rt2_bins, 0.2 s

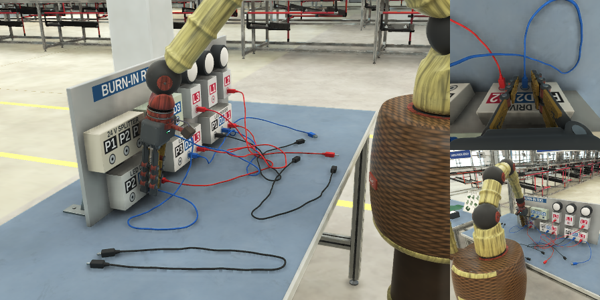R 762 11 52, 18 -8 -98, 37 93 0, 30. Camera 572 1162 558, 1 -94 -35, -100 1 -4

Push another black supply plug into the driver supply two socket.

0 127 129 131 128 128 128 197
